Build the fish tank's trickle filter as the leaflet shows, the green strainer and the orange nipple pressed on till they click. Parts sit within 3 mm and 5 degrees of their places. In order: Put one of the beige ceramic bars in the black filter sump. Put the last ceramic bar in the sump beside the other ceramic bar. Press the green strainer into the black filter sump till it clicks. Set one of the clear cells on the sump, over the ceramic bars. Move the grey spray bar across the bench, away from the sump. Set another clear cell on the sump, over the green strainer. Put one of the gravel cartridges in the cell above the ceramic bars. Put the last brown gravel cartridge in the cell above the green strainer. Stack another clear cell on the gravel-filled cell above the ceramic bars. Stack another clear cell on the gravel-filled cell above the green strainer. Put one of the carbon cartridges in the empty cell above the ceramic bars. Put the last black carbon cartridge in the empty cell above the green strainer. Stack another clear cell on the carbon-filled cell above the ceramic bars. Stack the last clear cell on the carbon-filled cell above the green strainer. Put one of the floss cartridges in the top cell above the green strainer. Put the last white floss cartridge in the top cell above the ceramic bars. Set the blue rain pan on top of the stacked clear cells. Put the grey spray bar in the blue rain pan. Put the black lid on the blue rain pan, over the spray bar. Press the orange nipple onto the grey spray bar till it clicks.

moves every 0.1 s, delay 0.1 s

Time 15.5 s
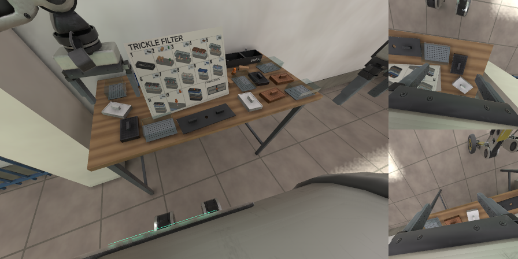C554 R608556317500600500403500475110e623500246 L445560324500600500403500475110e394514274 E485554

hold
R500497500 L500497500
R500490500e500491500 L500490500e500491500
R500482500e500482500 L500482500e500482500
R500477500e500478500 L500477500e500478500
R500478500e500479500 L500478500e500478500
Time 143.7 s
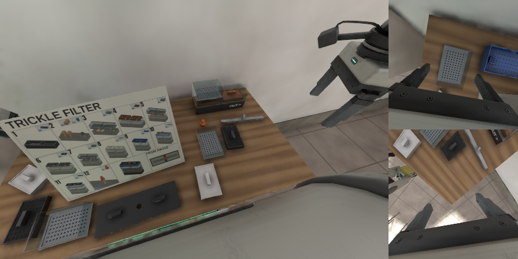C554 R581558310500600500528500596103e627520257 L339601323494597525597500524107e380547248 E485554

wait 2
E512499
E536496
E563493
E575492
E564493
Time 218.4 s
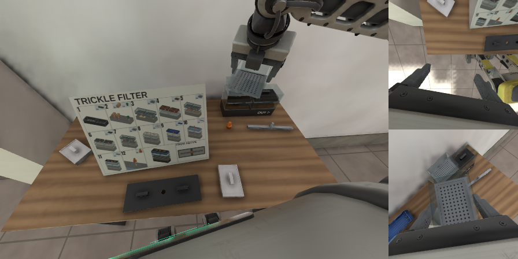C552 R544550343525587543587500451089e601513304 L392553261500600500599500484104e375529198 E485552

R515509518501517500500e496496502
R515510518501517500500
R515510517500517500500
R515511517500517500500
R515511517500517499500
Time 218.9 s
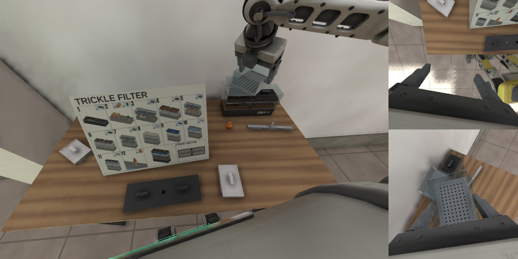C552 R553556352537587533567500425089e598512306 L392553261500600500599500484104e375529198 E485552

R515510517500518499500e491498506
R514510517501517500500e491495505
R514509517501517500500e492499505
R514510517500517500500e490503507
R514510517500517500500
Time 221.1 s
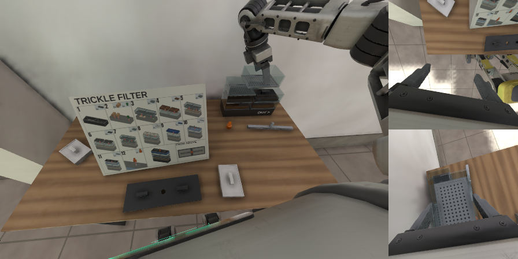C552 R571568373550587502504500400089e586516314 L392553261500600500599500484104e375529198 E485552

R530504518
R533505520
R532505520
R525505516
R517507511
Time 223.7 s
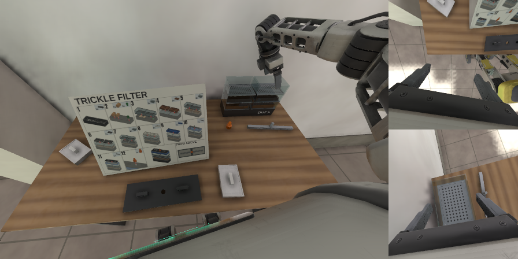C552 R590578384549587503506500400104e587522315 L392553261500600500599500484104e375529198 E485552

R483491474498488507500e529489480
R480498469498485508500e529494480
R479501466498484508500
R479502466497484508500
R479503466496484508500
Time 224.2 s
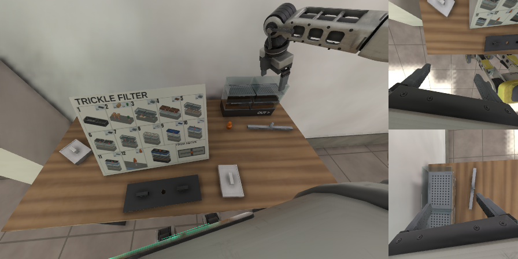C552 R581573369537592512530500405104e602519304 L392553261500600500599500484104e375529198 E485552

R478505466496484508500
R478509466495484507500
R479513465495484507500
R479517465495484507500
R479519465494484507500
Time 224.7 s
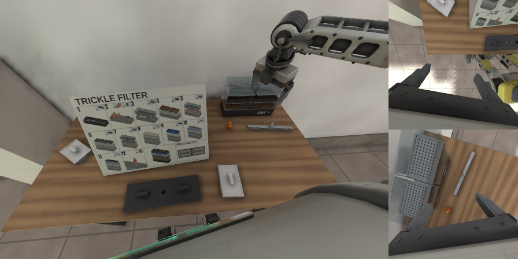C552 R569577351520597514557500418104e611521295 L392553261500600500599500484104e375529198 E485552

R478519465493484506500
R479519464493484506500
R480518464493484506500
R480518464493484505500
R479518464493484505500
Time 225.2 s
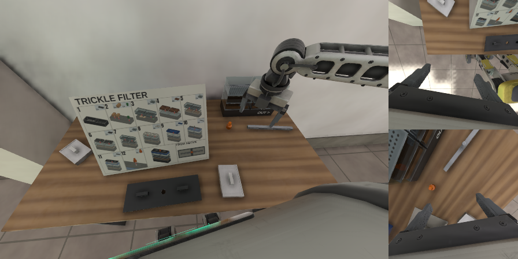C552 R557587331505600506579500439104e615524290 L392553261500600500599500484104e375529198 E485552

R480518464493484504500e499502503
R481518464493484504500e497502506
R480518464492484504500e494503509
R480518463492484503500
R481518463492484502500
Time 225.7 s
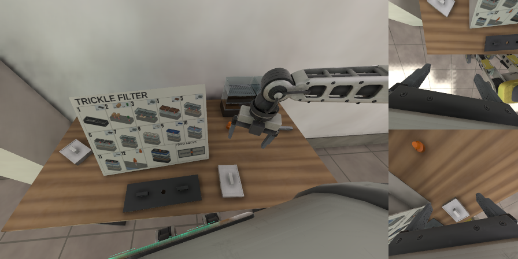C552 R546597311498600493594500466104e614526292 L392553261500600500599500484104e375529198 E485552

R482518463492484502500
R483516466492485501500
R484515469493487501500
R487512475494490501500
R492507484496493500500
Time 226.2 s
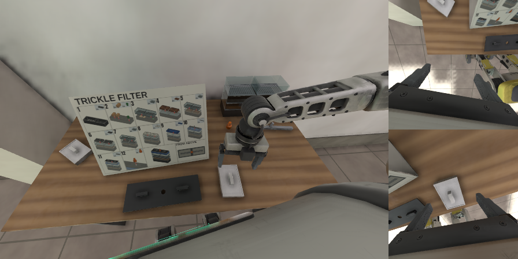C552 R536606292499598478600500495104e606531301 L392553261500600500599500484104e375529198 E485552

R496504493498496500500
R499502497
hold
hold
hold
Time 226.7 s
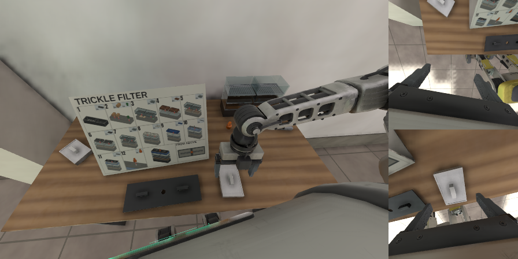C552 R534608288501597474600500502104e602533304 L392553261500600500599500484104e375529198 E485552

hold
R500507500500500500460
R501514500500500500460
R501520499500500500460
R501523499500500500468
R501517499
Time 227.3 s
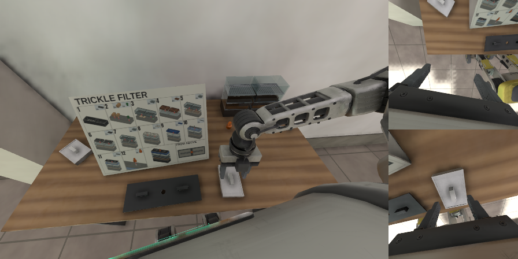C552 R534614288501597474600500502064e602536304 L392553261500600500599500484104e375529198 E485552

R501510500
R500505500
R499503500e498497503
Re498498502
hold
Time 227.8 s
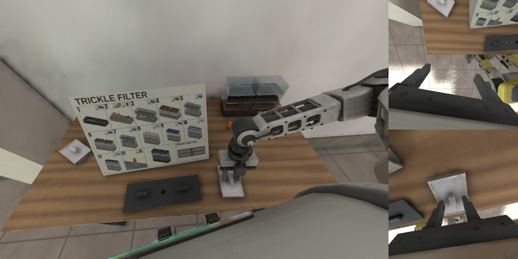C552 R534620287500597474600500502042e600538305 L392553261500600500599500484104e375529198 E485552

hold
R501500500500500500460
R501500500500500500460
R500500500500500500469
hold
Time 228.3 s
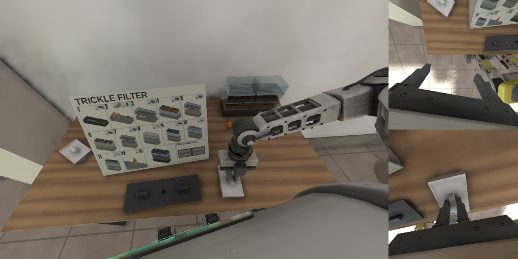C552 R534620287500597474600500502011e600538305 L392553261500600500599500484104e375529198 E485552

hold
hold
R500496500
R501491501
R503483504500498500500
R505476508500495500500
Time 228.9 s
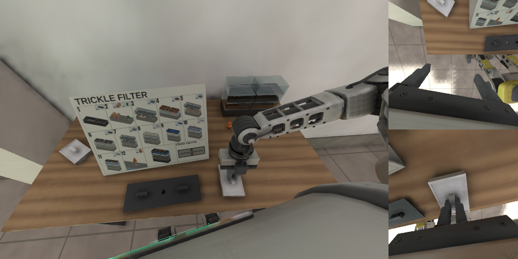C552 R535617288501597474600500502011e601537304 L392553261500600500599500484104e375529198 E485552

R510474516500491500500
R515475523500488500500
R519477528500485500500
R521479531499483500500
R521480532500483499500
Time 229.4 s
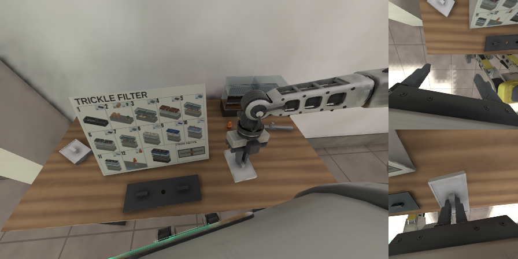C552 R542603299505597475597501523011e606530300 L392553261500600500599500484104e375529198 E485552

R520480532500483499500
R520480532500482500500
R521481532500482500500e503489496
R521480532500483500500
R521480532500483500500
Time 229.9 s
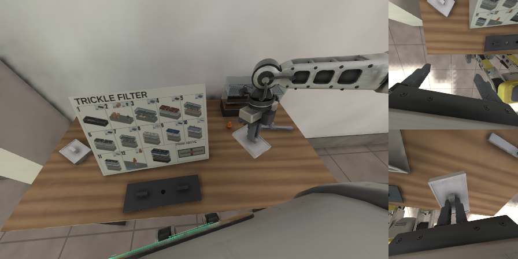C552 R554592317513597478585501553011e609524297 L392553261500600500599500484104e375529198 E485552

R521480532501483500500
R520480533501483499500
R520480533500483499500
R520480533500482500500
R521480532500482500500
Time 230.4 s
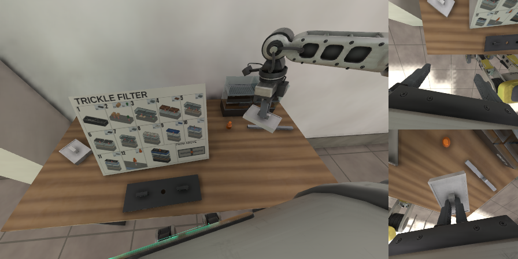C552 R565581334520597483563500577011e609521297 L392553261500600500599500484104e375529198 E485552

R520480532501483500500
R520480533501483500500
R520481533500482499500
R520485533500482499500
R520489532500483500500e493493506
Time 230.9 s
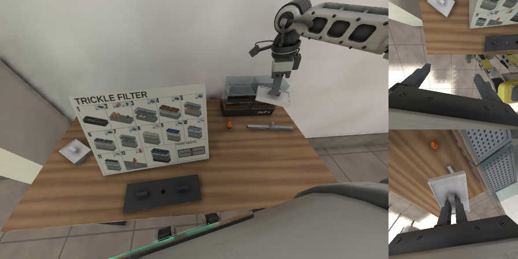C552 R577570352524597491535500594011e607518299 L392553261500600500599500484104e375529198 E485552

R520494532501483500500e493494506
R520497532501483500500
R518500530501484500500
R516500527500486500500
R511500519500489499500
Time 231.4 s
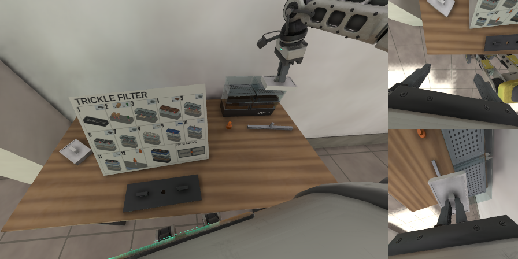C552 R587568369525597499505500600011e603516303 L392553261500600500599500484104e375529198 E485552

R506500511501493499500
R503500504
R501500501
hold
hold
R500500500
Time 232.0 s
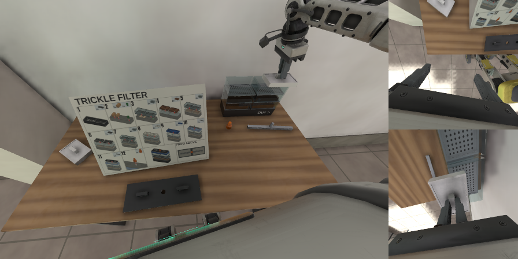C552 R590568373526596501496500600011e601516305 L392553261500600500599500484104e375529198 E485552

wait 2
R500502506
R499504512
R499505519
R499506522
R500507520
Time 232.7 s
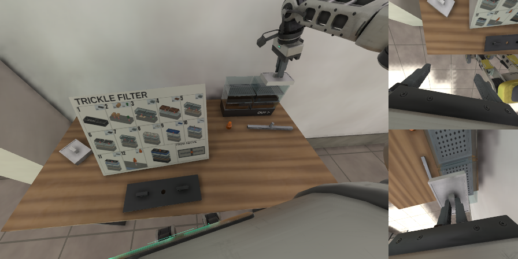C552 R590570380526597501496500600011e596517308 L392553261500600500599500484104e375529198 E485552

R500509515
R500516508
R500523503
R500523500
R500520500
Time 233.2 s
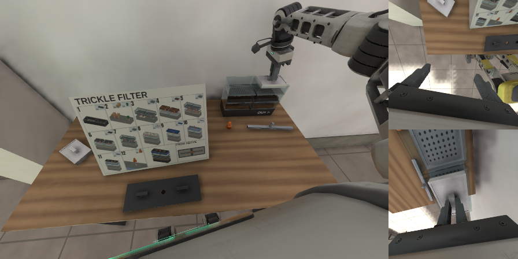C552 R590579385526596501496500600011e589521313 L392553261500600500599500484104e375529198 E485552

R500514500500500501500
R500510500
R500507500
R500505500
hold
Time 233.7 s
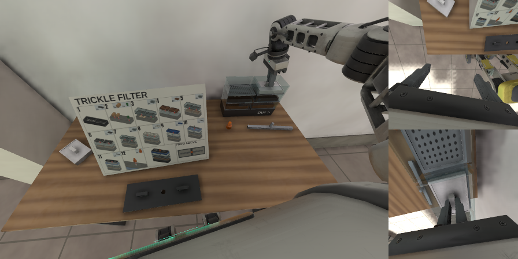C552 R590585385526597501496500600011e589524314 L392553261500600500599500484104e375529198 E485552

R500502500
hold
hold
R500502500500500500525 L500500500500500500462
hold
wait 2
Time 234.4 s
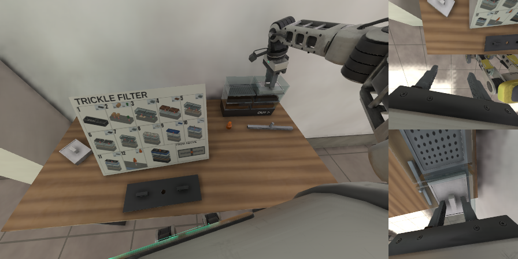C552 R590586385526597501496500600036e589524314 L392553261500600500599500484066e375529197 E485552

R500497500 L499502502
R500494500 L498505506500501500500
R500487499 L496511512500502500500
R500478497 L494518519500503500500
R499471491500500501500 L492524525500505500500
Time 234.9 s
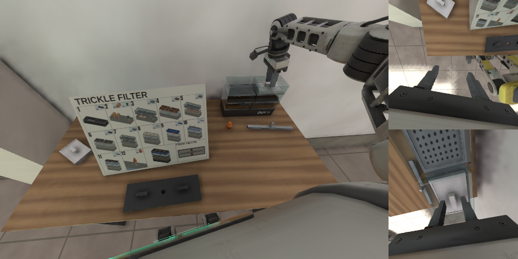C552 R590583385526597501496500600036e589523313 L391556263500600500598500482066e374528199 E485552

R498469482500500502500 L490529530500506500500
R497470471499500503500 L489531533500506500500
R496474462499500504500 L489532534501506500500
R495479457499500505500 L489532534501506500500
R495482455499500505500 L489531533501506501500
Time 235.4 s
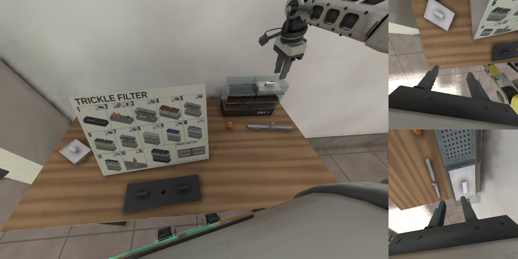C552 R588567373522598501496499600036e602517304 L386571280500600499596499472066e372524209 E485552

R495484455499500505500e527499470 L489531534501506501500
R495487454499501505500 L488532534501506500500
R495490454499501504500 L488532534501506500500e502497535
R495491455499500504500 L489532534501506500500
R495494455498500505500 L489531535501506500500
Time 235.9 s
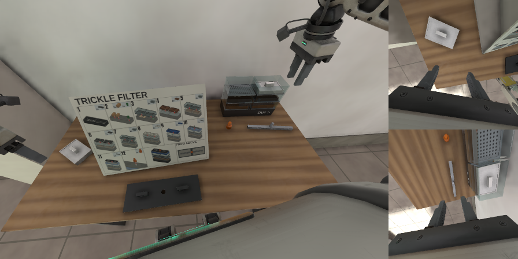C552 R586559348514599502496499600036e616518287 L380589298500600500592500461066e372522228 E485552

R495496455498500505500 L489532534500505500500
R495498455499500505500 L490530532500505501500
R495500454499500505500 L491526529501505501500
R495502456499500505500 L493520522501504500500
R495504461499500504500 L495513514501503500500
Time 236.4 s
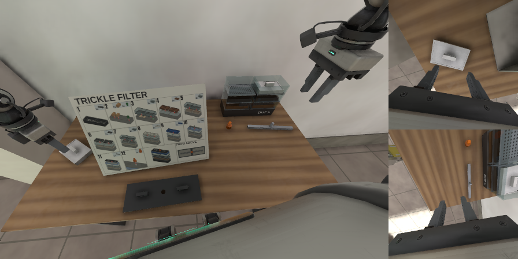C552 R583557324505600501496499600036e624524271 L374605315500600499588500452066e376527248 E485552

R496504470499500503500 L498507508
R498503481499500502500 L499502504
R499502490
R499501496499500501500
hold
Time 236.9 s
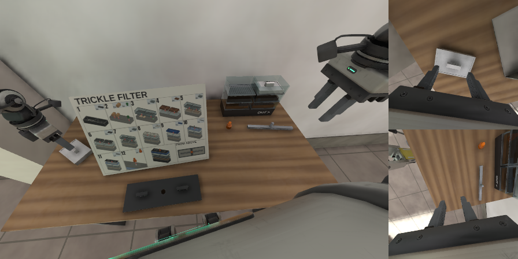C552 R581558310501600501496499600036e627529260 L373609320500600500586500450066e378529252 E485552

hold
hold
hold
L500507500
L501514500
L501521500
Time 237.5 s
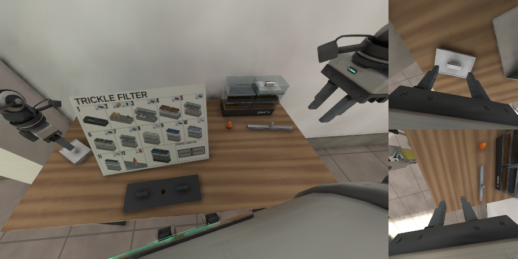C552 R581558309500600500496500600036e627529260 L373610320500600500587500450066e378529252 E485552

L500523500
L500517500
L500509500
L500504500
L500503500
